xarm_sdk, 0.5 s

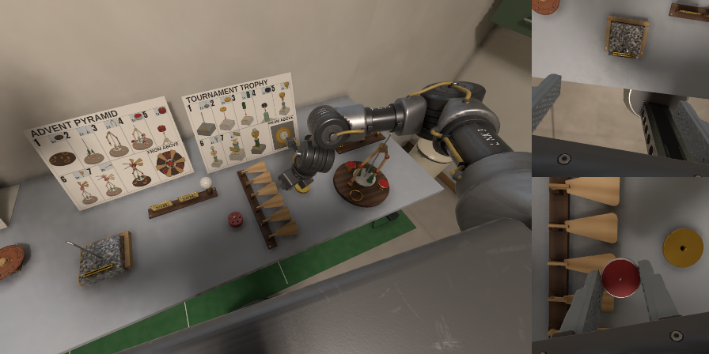R 488 -214 887, 32 12 -94, 35 -94 0, 35. L 471 423 1249, 0 0 -100, 0 -100 0, 110. Base. Head -17 54. Camera 120 -21 1491, 56 -17 -81, -30 -96 0
right.set_servo_cartesian([488.5, -213.6, 887.1, 179.7, -20.2, 20.7])
right.set_gripper_position(274)
left.set_servo_cartesian([470.8, 422.9, 1248.9, 179.9, 0.0, 0.0])
left.set_gripper_position(850)
base.move(0.0, 0.0, 0.0)
head.move(-17.2, 54.5)

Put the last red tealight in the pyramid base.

right.set_servo_cartesian([447.7, -344.3, 864.9, 180.0, -20.0, 3.3])
right.set_gripper_position(2)
left.set_servo_cartesian([470.8, 422.7, 1249.2, 180.0, 0.0, 0.0])
